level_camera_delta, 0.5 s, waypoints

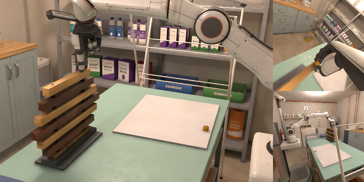R -202 353 1236, -1 100 0, -10 0 99, 17, tips 20 47 177, 34 85 178, 9 85 179, -14 60 80, -31 59 72. Base. Camera 664, 1 34 94, 100 -2 0

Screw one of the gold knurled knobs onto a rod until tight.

R500500500500475499510t500494500i500505500m500506500r500500500l501500500 B500500500
